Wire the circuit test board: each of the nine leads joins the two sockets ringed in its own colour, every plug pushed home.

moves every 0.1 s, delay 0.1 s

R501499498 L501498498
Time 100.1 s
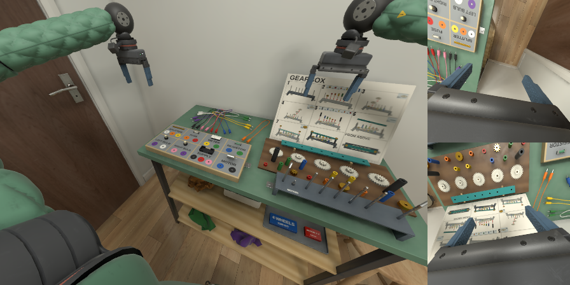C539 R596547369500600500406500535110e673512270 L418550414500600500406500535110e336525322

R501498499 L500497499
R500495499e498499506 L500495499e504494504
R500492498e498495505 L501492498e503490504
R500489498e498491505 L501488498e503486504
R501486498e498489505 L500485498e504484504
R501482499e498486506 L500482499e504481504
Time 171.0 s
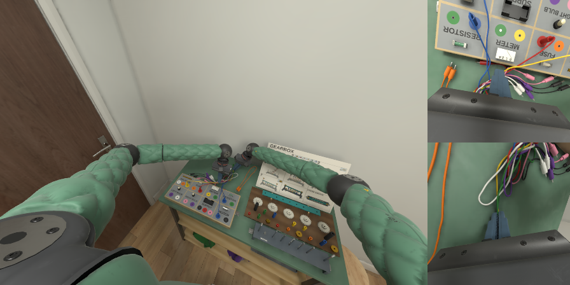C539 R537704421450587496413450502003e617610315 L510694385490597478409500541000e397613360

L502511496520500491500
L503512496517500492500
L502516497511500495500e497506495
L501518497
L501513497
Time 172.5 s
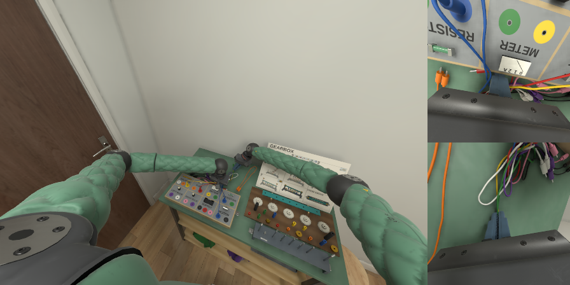C539 R537704421450587496413450502003e617610315 L511706384501600502409500541000e391617355

L502498508
L501498508
L501498508
L501498507
L501498506
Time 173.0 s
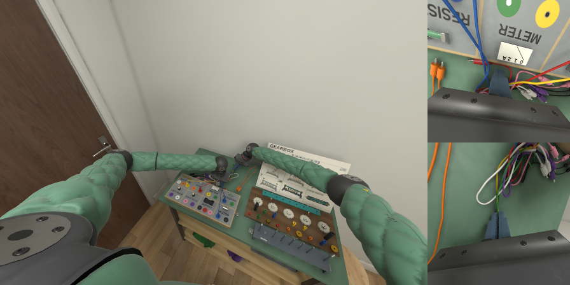C539 R537704421450587496413450502003e617610315 L511706389501600502409500541000e392617356

L501498504
hold
L501499500
hold
hold
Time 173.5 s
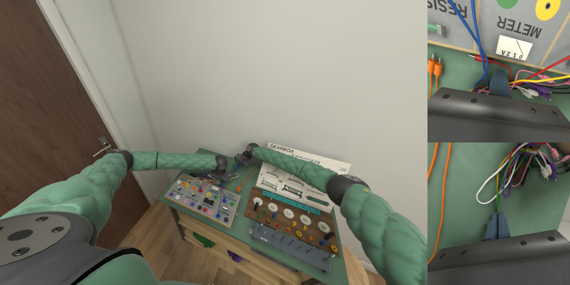C539 R537704421450587496413450502003e617610316 L511706390501600503409500540000e393617357

hold
L501494496
L500491492
L498493487
L497498484
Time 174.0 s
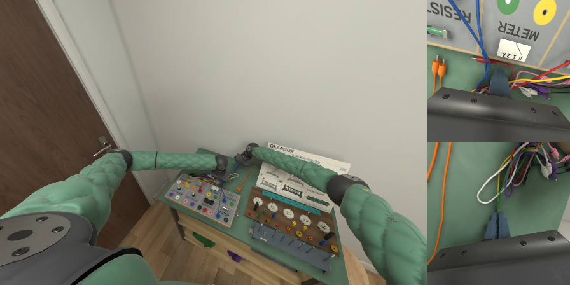C539 R537704421450587496413450502003e617610315 L511704388501600503409500541000e392616356

L498503486
L499505491
L500504498
L502501504
L502501507
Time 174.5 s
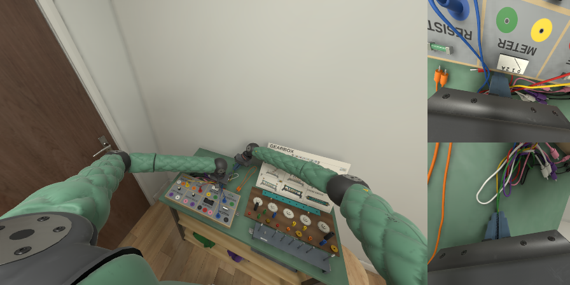C539 R537704421450587496413450502003e617610316 L510706385501600503409500541000e390617355

L503501509
L503501510e510500505
L502501509e510499505
L502500509
L502500508
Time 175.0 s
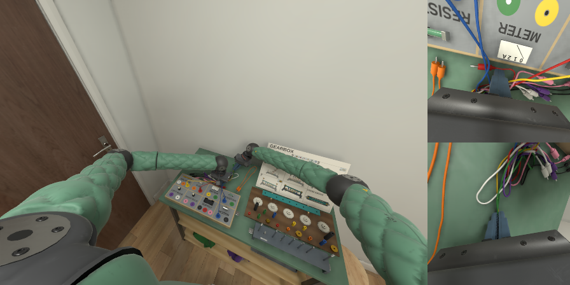C539 R537704421450587496413450502003e617610316 L511706389501600502409500541000e393617357

L502501505
hold
hold
L501501501
hold
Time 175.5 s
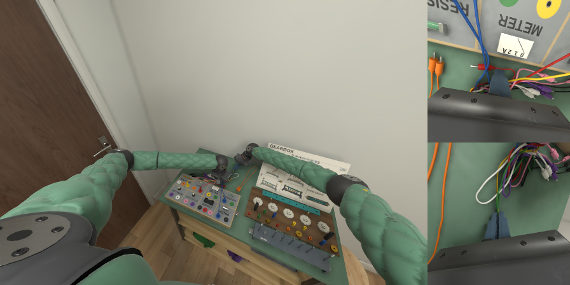C539 R537704421450587496413450502003e617610316 L511706391501600502409500540000e394617357

hold
hold
L500492498500499499500
L499485496498496499500
L499485496494488497500
L500489496489481496517
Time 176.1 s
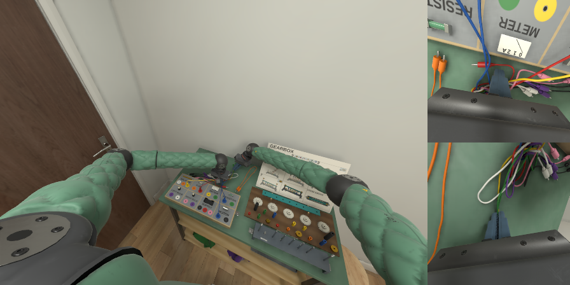C539 R537704421450587496413450502003e617610316 L511703390502600501407501538000e392616357

L500492496487478495500
L501492497488477495500
L501493497488477495500e497506495
L501493498487478494500e496505495
L500493498487477494500
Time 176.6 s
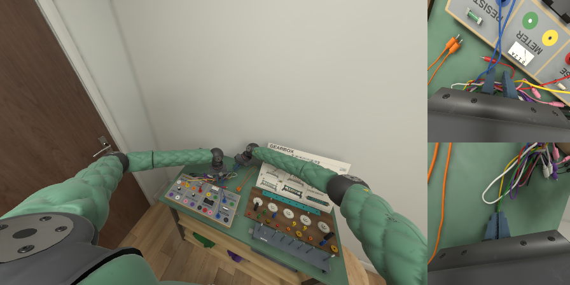C539 R537704421450587496413450502003e617610315 L511699389516597480401515492017e387618352

L500493497488477495500
L501492497488478495500
L501492498487477495500
L500493498487477495500
L500493498488478494500
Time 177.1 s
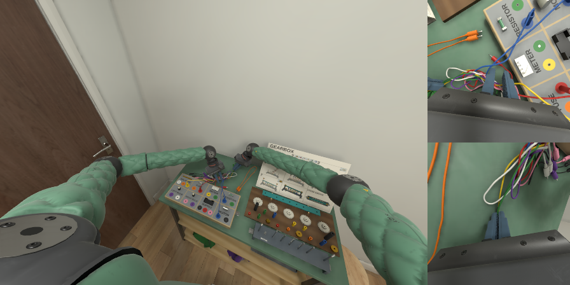C539 R537704421450587496413450502003e617610315 L511696388535589469414517452017e382621347

L500493498488478494500
L500494498487477494500e491506490
L500497498487477495500
L500500498488478495500
L500501499490481495500
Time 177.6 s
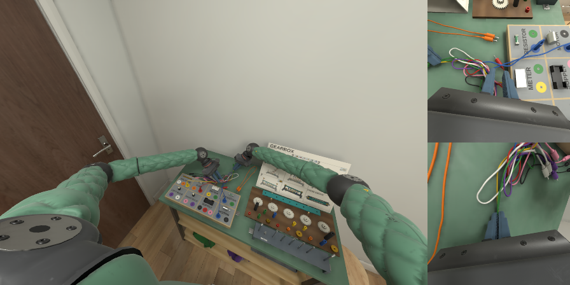C539 R538704421450587496413450502003e618610315 L511694388557576469444508417017e374623340

L500502499492486496500
L501501498496492498500
hold
L501498498500500500500
hold
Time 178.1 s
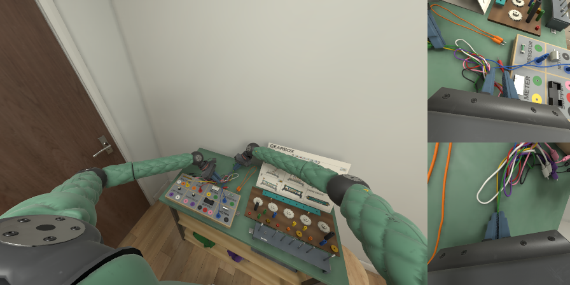C539 R538704421450587496413450502003e618610316 L511695388567570474464500407017e370625336

L500499499
hold
hold
hold
L501503497500501500497
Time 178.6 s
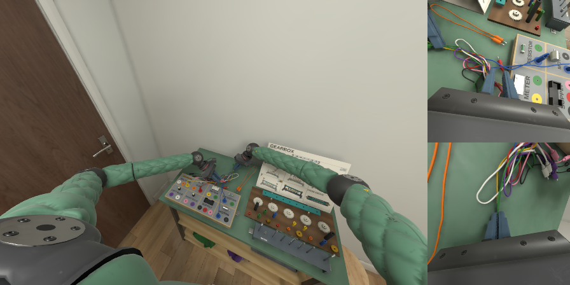C539 R538704421450587496413450502003e618610315 L511695388567569474464500407017e370625336

L501508496500503500500
L500512496500504501500
L500513497500503501500
L503510497
L505508496
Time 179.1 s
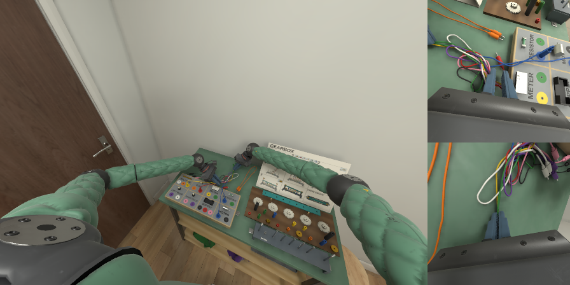C539 R538704421450587496413450502003e618610315 L511701387565570471460499409014e372628336

L508504495
L511500494
L513498494
L512498495
L511497496
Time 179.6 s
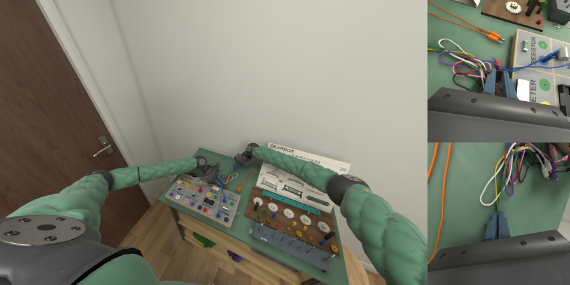C539 R538704421450587496413450502003e618610316 L517702384565570471460500409014e376630336

L510496497501501500508
L510497496
L509498495500500500500
L508499495
L508500495
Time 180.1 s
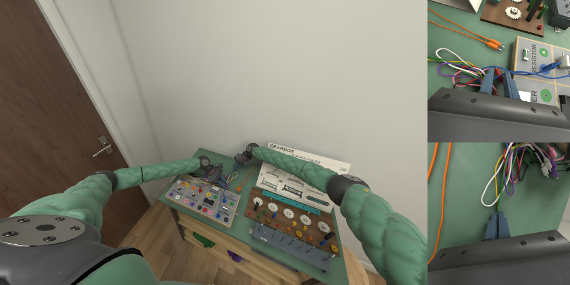C539 R537704421450587496413450502003e617610315 L521701383565570471459500409022e378631337

L506502495
L504504496
L502505498
L501505498
L501504498
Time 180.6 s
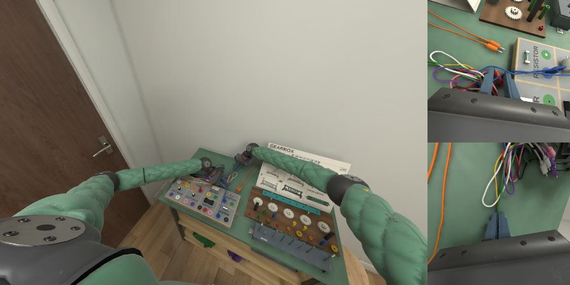C539 R537704421450587496413450502003e617610316 L523703382565570471459500409023e380633337

L501503499
L501502500500500500492
Le506501503
hold
hold
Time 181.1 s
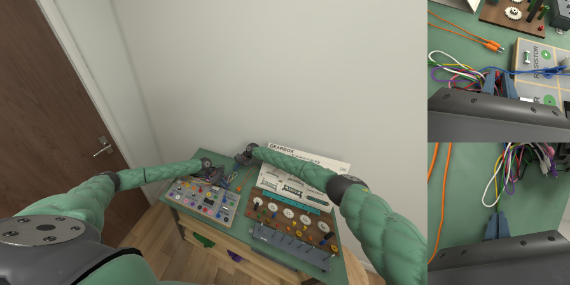C539 R538704421450587496413450502003e617610316 L523704382566569470459499409016e381633338

hold
hold
hold
hold
L500500499502500501500
L498497500
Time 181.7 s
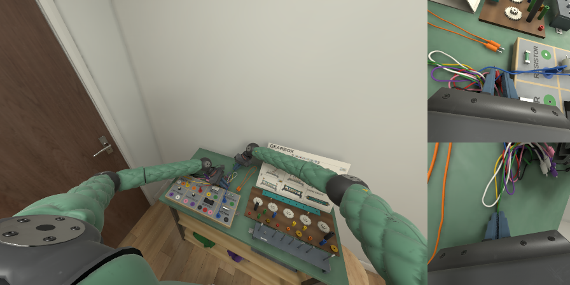C539 R538704421450587496413450502003e617610316 L523704382566569470459499409016e381633338

L494493501502499501500
L490488502
L487485503
L485484503
L485488503
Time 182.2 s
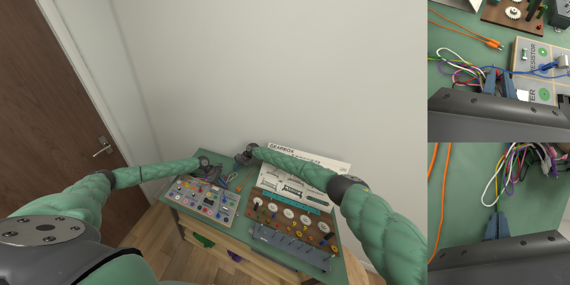C539 R537704421450587496413450502003e617610315 L519700383565570472460501409015e376630337

L484492503
L489497501
L493500500
L496500500
L498499500
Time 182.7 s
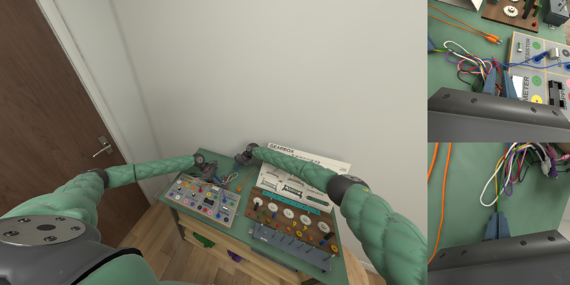C539 R538704421450587496413450502003e618610316 L512697385565570472460501409015e371627336

L500499499
hold
hold
hold
L508495497500501500511
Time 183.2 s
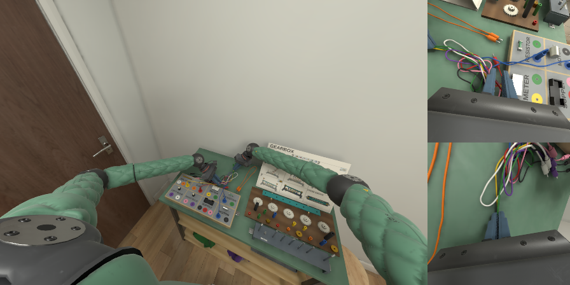C539 R538704421450587496413450502003e617610315 L512698385565570472460501409015e371627335

L516491495
L523491493499500500500
L527495491
L528501490e524510510
L524507491
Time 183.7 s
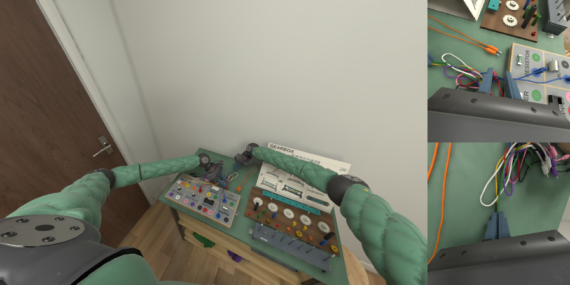C539 R538704421450587496413450502003e617610315 L522695382565570471459500409026e377629338

L516515493
L506520496
L499518499
L495510502
L492505503
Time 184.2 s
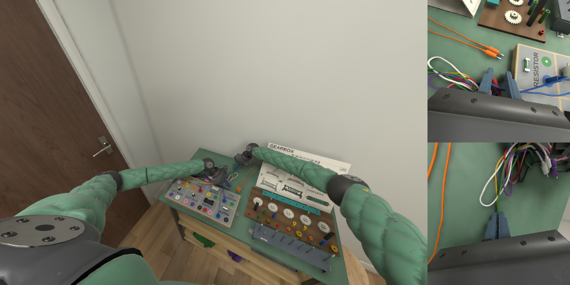C539 R537704421450587496413450502003e617610315 L527704381565570470459500409025e382634338

L491503502
L491501503
L490501503501500500490
L492501502501501500490
L496500500500501500490
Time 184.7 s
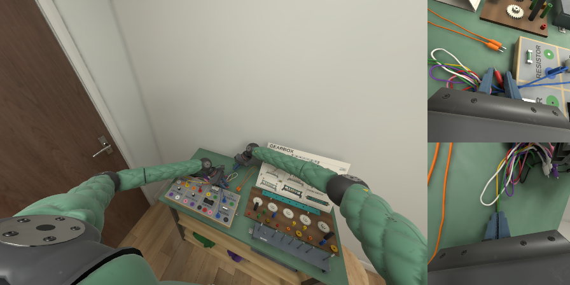C539 R537704421450587496413450502003e617610316 L523705383565570471459500409025e380633338

hold
L499500499501500500492
L499500499501500501492
L499500499500500501492
L500500500500500500494
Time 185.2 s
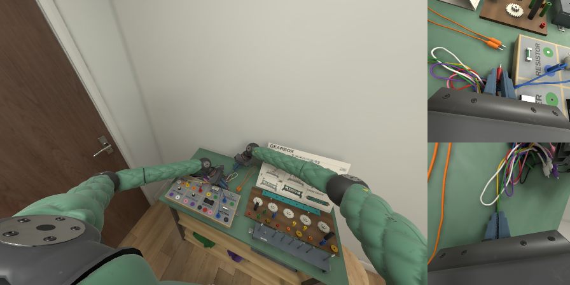C539 R537704421450587496413450502003e617610316 L522705383565570471459500409011e380633337

L500500500501500500494
L500500499501500500495
hold
hold
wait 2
L502487498
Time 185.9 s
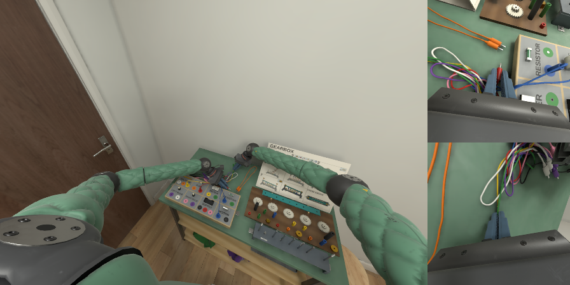C539 R537704421450587496413450502003e617610316 L522705383566569471459500409011e380633337

L503474497500502501500
L502471496500508501500
L501475496500514500500
L501477496500518500500
L500479495500520500500
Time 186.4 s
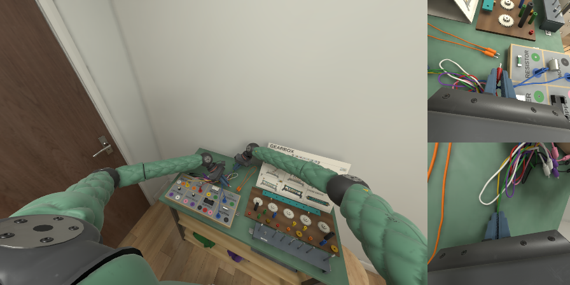C539 R538704421450587496413450502003e618610315 L523694382560570462446500416011e382629342

L498481494500520500500e520493518
L496481494500520500500
L494482492500519501500
L492484489500519501500
L490485488500519500500
